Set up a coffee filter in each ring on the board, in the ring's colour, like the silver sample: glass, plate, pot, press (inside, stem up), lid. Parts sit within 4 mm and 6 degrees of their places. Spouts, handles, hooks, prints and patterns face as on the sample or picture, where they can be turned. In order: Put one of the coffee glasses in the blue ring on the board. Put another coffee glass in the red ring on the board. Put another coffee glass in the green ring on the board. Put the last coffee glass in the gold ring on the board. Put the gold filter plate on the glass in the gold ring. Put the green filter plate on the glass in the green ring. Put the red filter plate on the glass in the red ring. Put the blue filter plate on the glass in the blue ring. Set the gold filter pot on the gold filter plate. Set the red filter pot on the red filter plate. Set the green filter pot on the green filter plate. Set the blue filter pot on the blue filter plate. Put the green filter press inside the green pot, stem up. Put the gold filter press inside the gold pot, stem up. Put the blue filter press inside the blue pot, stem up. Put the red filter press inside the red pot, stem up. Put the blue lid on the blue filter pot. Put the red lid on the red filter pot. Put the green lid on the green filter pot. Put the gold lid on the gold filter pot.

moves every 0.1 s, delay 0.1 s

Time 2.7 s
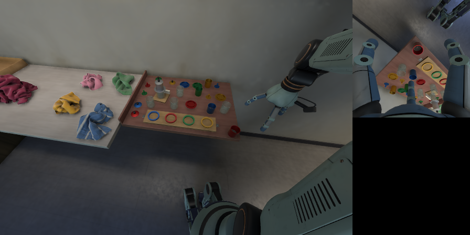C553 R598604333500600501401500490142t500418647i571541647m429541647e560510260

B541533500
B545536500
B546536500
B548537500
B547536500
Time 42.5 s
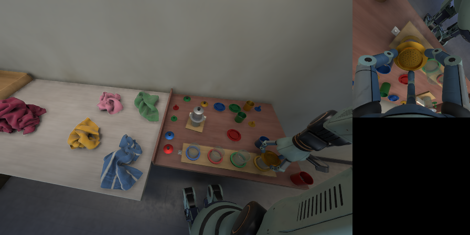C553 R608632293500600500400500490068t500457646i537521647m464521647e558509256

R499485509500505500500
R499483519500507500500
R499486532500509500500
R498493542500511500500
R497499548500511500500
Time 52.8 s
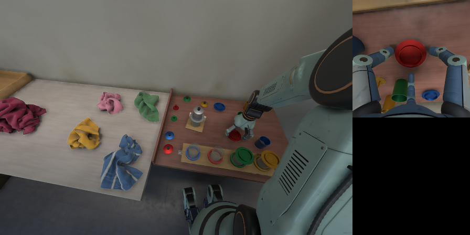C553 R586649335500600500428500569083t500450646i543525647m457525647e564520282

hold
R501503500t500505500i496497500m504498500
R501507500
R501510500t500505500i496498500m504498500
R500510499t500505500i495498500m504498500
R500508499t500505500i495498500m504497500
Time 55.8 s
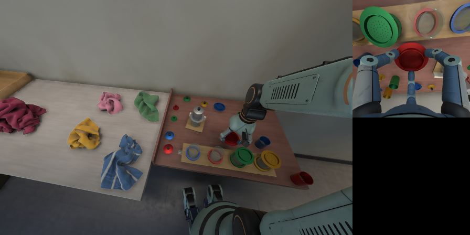C553 R566626316500600501428500569064t500462647i535520647m465521647e552507247

R474506477
R480508483
R489509490
R495509495
R498506498
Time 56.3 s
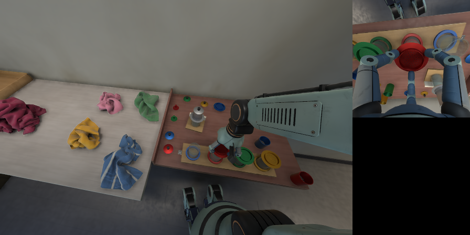C553 R552628303501600500428500569064t500462647i535520647m465521647e553506239

hold
hold
hold
hold
R499502500
R499505500
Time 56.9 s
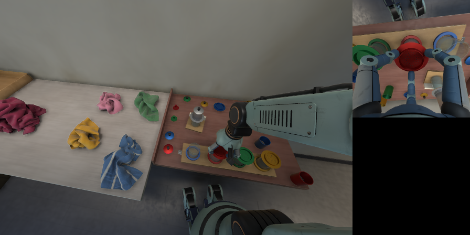C553 R551630302500600500428500569064t500462647i535520647m465521647e553506239

R500506500
R500505500
R500504500
R500503500
R500502500
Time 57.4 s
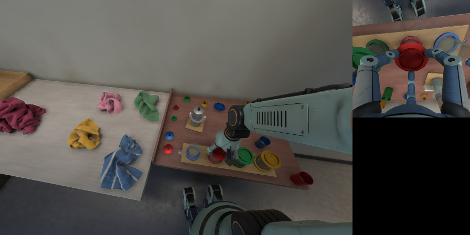C553 R551633302500600500428500569064t500462647i535520647m465521647e553506242

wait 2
R500500500t500508498i489493497m511494497
R500499500t500500499i496498499m503498499
Rt500492500i505503500m495502500
R500498500t500489500i508505500m492504500
R500494500t500490500m492505500
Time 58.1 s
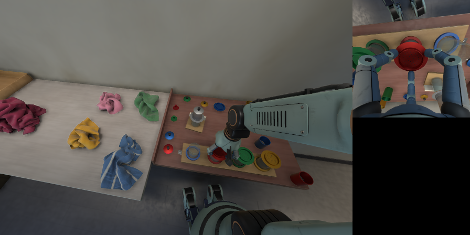C553 R551632302500600500428500569068t500458646i536521647m463521647e553506242

R501489502t500495500m495503500
R504487512m498501500
R507488523
R510495536
R513503545
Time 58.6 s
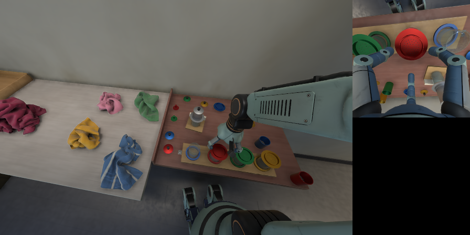C553 R553627309500600500428500569083t500450647i543525647m457525647e553506242

R514507550
R515509551
R516511552
R515511551
R515511552
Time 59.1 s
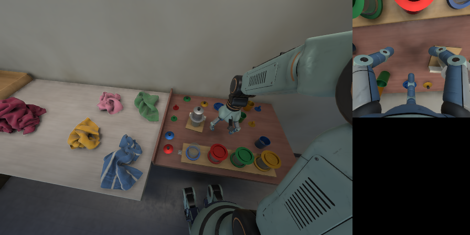C553 R560631333500600499428500569083t500450647i543525647m457525647e554512267

R515511551
R515511551
R516510552
R515510551
R515511551
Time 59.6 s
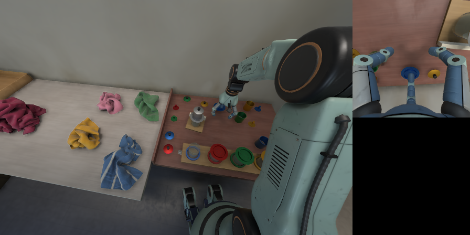C553 R569637365500600499428501569083t500450647i543525647m457525647e558525291

R514513548
R513514545
R511515536
R508517527
R504515516
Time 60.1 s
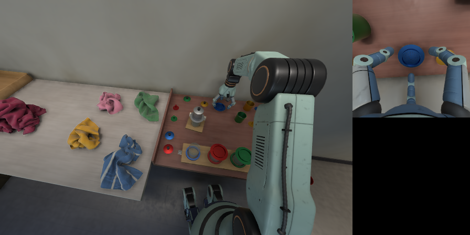C553 R576645388500600499428501569083t500450647i543525647m457525647e563544309

R501511507
R500506502
hold
hold
hold
hold
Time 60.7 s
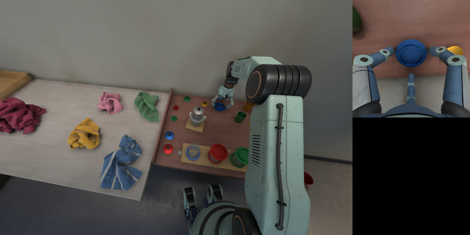C553 R577649391500600500428500569083t500450647i543525647m457525647e563550313

R500503500t500505500i496497500m504498500
R500507499
R500510499t500505500i496498500m504498500
R500511499t500505500i495498500m504498500
R500509500t500505500i495498500m504497500
R500505500t500505500i495497500m504497500
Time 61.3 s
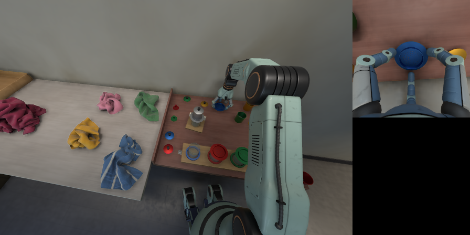C553 R577653390500600500428500569072t500457647i538522647m461522647e564551314

R500502500t500505500i495497500m505497500
Rt500505500
Rt500501500i495497500m505498500
R500503500t500502499i498499499m502499499
Rt500505498i493496498m506497498
Rt500509498i489494497m511494497
Rt500511498i487493497m513493497
hold
R500502500
R500497499
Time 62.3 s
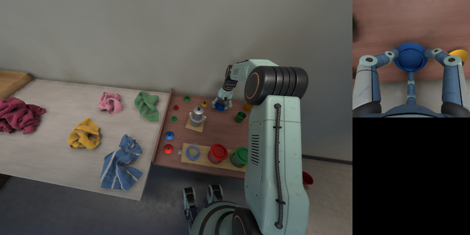C553 R577654391500600500428500569064t500461647i534520647m465520646e564551314

R499491496
R496484488
R493481478
R490480467
R488481458
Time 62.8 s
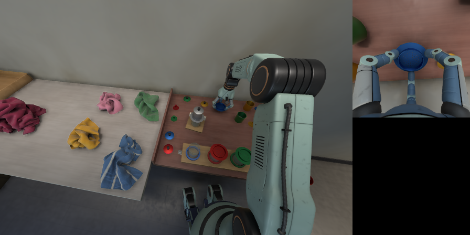C553 R575647384500600500428500569064t500462647i534520647m465521646e562544309

R486482452
R485483449
R483485449
R481485449
R478485451
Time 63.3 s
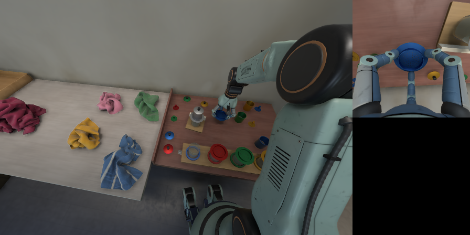C553 R568638360500600501428500569064t500462647i534520647m465521646e557524289

R475485454
R471485455
R469485458
R466485460
R463485461
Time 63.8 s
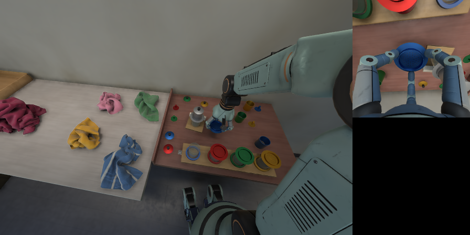C553 R552629332500600501428500569064t500462647i534520647m465521646e553512267

R461486464
R460488466
R460492467
R463498470
R470506476
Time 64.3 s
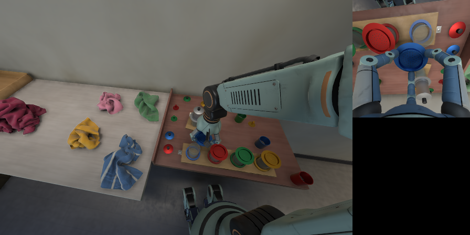C553 R531624313501600501428500569064t500462647i534520647m465521646e553507249

R478513483
R487515491
R495513497
hold
R499502500
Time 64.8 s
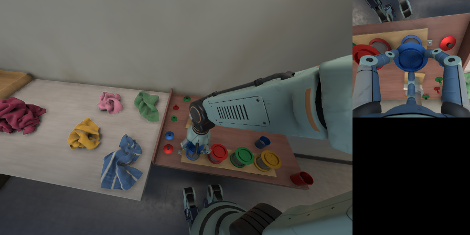C553 R523630306500600500428500569064t500462647i534520647m465521646e553507250

hold
R500500500
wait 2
R499502500
R499504500
R499506500
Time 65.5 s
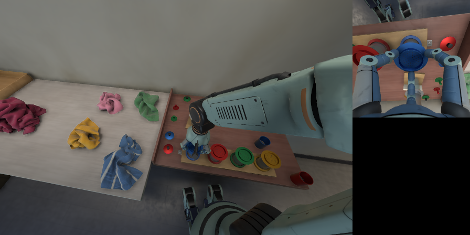C553 R522631306500600500428500569064t500462647i534520647m465521646e553508251

R500506500
R500504500
R500502500
R500501500
hold
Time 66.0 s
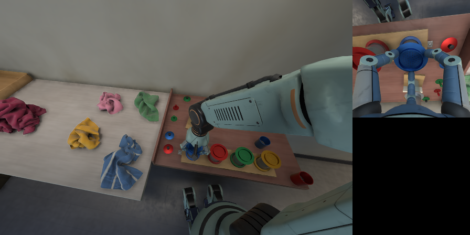C553 R522633306500600500428500569064t500462647i534520647m465521646e552508252

hold
Rt500508498i488493497m511493497
R500499500t500502499i495497499m505497499
Rt500495500i502501500m498501500
R500498500t500493500i505503500m496502500
R500494500t500493500i506503500m495503500
R502489502t500497500i504502500m497502500
R509484507
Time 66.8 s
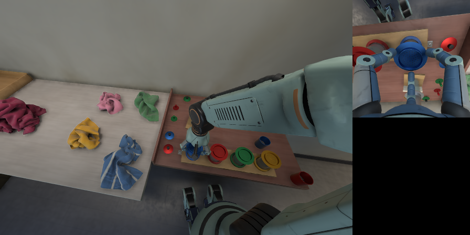C553 R522631306500600500428500569073t500455646i538522647m462522646e553508251

R517483513
R528486522
R536491528
R540496532
R542499533
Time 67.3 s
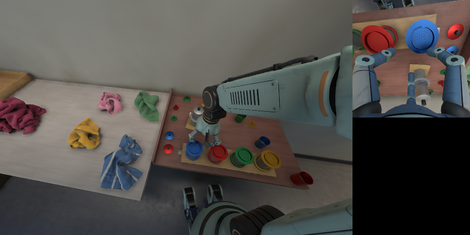C553 R534624316499600500428500569075t500455646i539523647m461523646e553507250

R543501534
R544502535
R543503534
R543504534
R543505535
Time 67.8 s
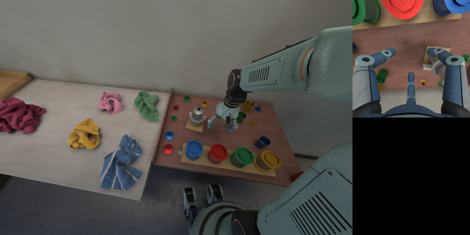C553 R557624334499600499428500569075t500455646i539523647m461523646e553511263

R542506534
R542506534
R543506534
R543507534
R543507534
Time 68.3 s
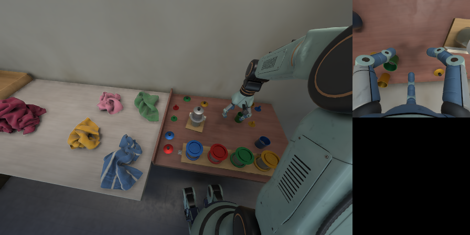C553 R580627353499600499428500569075t500455646i539523647m461523646e560519281

R542507534
R542508533
R542509533
R542509533
R540510532
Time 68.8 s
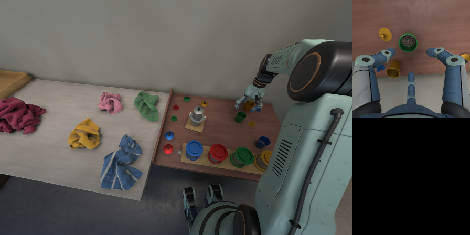C553 R604631371500600499428500569075t500455646i539523647m461523646e573533298

R537511530
R530511525
R524511519
R515511512
R508510507
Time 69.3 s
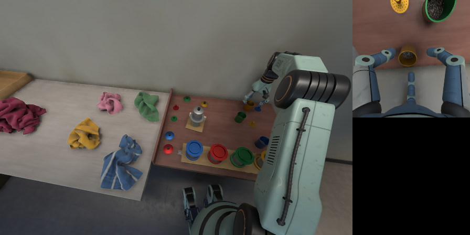C553 R622637386500600499428500569075t500455646i539523647m461523646e584554310

R503505503
hold
hold
R500500500
hold
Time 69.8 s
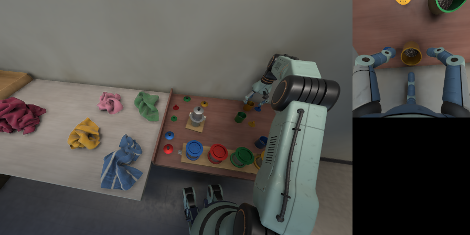C553 R624639388500600500428500569075t500455646i539523647m461523646e586557311

hold
R500505500t500505500i496497500m504497500
R501511500
R501517500t500505500i496497500m504497500
R501518500t500505500i495498500m504498500
R500514500t500505500i495498500m504498500
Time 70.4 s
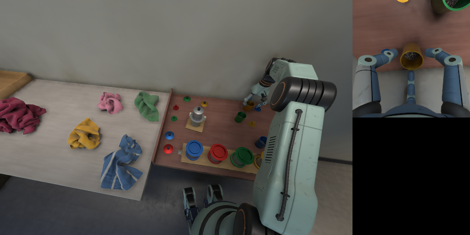C553 R625645388500600500428500569065t500460647i536520647m465520646e586559312

R500509499t500505500i495498500m504498500
R500504500t500505500i495497500m504498500
Rt500505500i495497500m504498500
Rt500505500i495497500m504498500
Rt500505500i495497500m504498500
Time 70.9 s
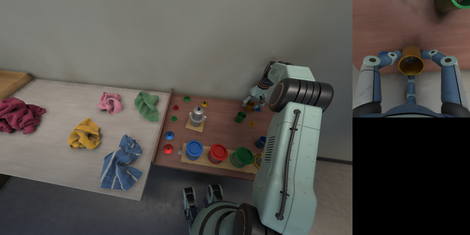C553 R625648387500600500428500569050t500468647i528517647m470517646e587560313

Rt500501500i498499500m501499500
Rt500504498i494496497m505497498
Rt500507498i490494496m510494497
Rt500509497i489493495m512494496
R500499500
R500494499
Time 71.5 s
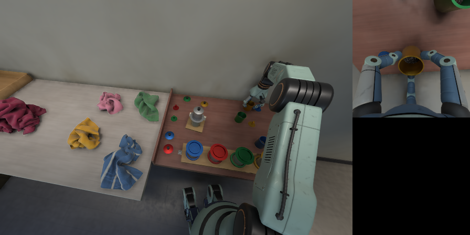C553 R625648387500600500428500569047t500469646i526515646m472516646e587560313

R499488498
R499481494
R498474488
R496471477
R494470467
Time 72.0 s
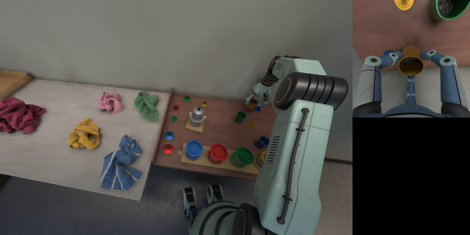C553 R624639383500600500428500569046t500470646i526515646m472516646e585554310

R493474459
R492478454
R492483452
R491485451
R491488451
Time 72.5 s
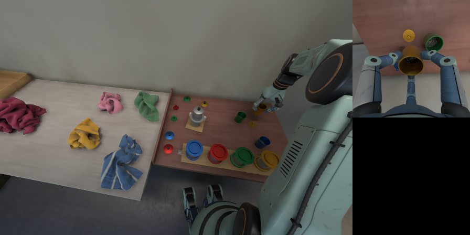C553 R620626360501600501428500569046t500470646i526515646m472516646e578531293

R491490450
R491491450
R491492449
R491493450
R491493449
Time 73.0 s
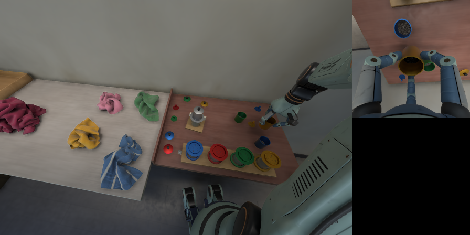C553 R615621332501600501428500569046t500470646i526515646m472516646e569516274

R492494449
R492495450
R491497452
R492498455i489495497m511494496
R494501462
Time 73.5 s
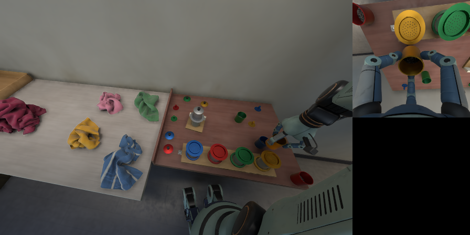C553 R610619305501600501428500569046t500470646i526515646m472516646e557509256

R495504471
R497506481
R498507490
R500504496
hold
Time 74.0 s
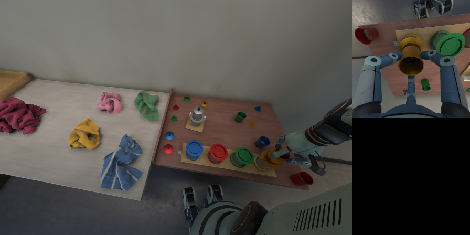C553 R608621293501600500428500569046t500470646i526516646m472516646e551508250

R500500500
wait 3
R500503501
R500507501
R500508501
R500508500
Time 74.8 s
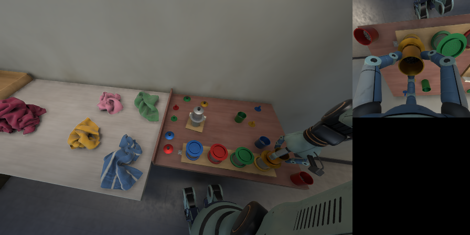C553 R609622293501600500428501569046t500470646i526516646m472516646e552508251

R500506500
R500504500
R500502500
hold
hold
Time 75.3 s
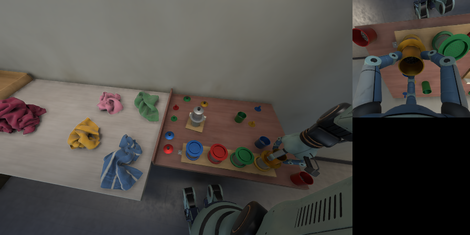C553 R609625293501600500428501569046t500470646i526516646m472516646e554508252

Rt500504499i495497499m505497499
R500500500t500499500i500499500m501500500
Rt500498500i502501500m498501500
R500499500t500496500i503502500m497502500
R500495500t500489500i509506500m491505500
R500488499t500487500i511507500m489506500
R502480498i509505500m493504500
R507475497t500496500
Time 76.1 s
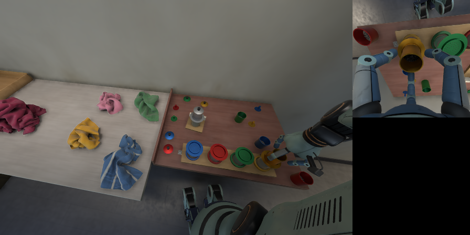C553 R609622293501600500428501569070t500457646i537522647m462522646e552508251

R519477491
R531485485500500501500
R539501481
R542515480
R540524480
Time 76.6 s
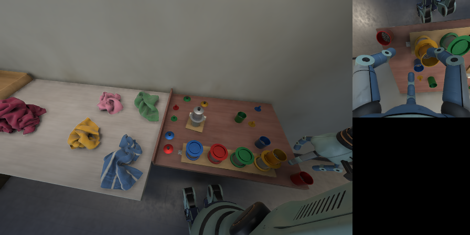C553 R623615286499600500428499569075t500455646i539523647m461522646e554508252

R538528481
R535531484
R530533486500500499500
R521532490
R512528494
